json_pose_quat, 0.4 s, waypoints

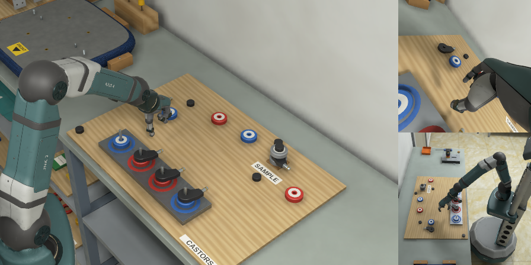R 457 364 80, -1 0 -100, 76 65 0, 34, tips 15 13 125, 15 80 126, 6 44 74. Base. Camera 174 -992 1264, 22 72 -66, 96 -29 0
{"arm": {"position": [0.457, 0.364, 0.080], "rotation": [0.004, -0.420, -0.908, 0.001], "gripper": 0.034, "thumb": [0.015, 0.013, 0.125], "index": [0.015, 0.080, 0.126], "middle": [0.006, 0.044, 0.074]}, "base": [0.000, 0.000, 0.000]}

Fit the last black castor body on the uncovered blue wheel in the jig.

{"arm": {"position": [0.481, 0.519, 0.055], "rotation": [0.019, -0.371, -0.929, -0.007], "gripper": 0.035, "thumb": [0.015, 0.012, 0.125], "index": [0.015, 0.081, 0.126], "middle": [0.007, 0.044, 0.075]}, "base": [0.000, 0.000, -0.001]}
